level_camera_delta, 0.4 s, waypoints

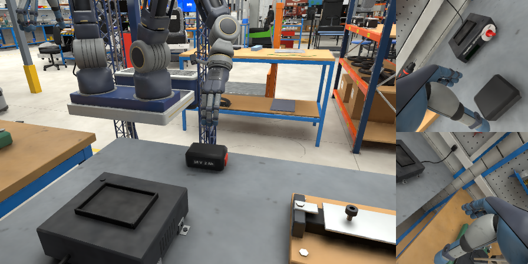R -387 24 728, 0 100 0, -33 0 -95, 81, tips 13 -10 103, 18 89 104, 3 90 105, -11 90 102. L 27 243 642, 0 100 1, 26 -1 96, 81, tips 13 10 103, 18 -89 104, 3 -89 105, -11 -90 102. Camera 386, -1 41 91, 100 2 0

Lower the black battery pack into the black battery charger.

L486569489500499500500
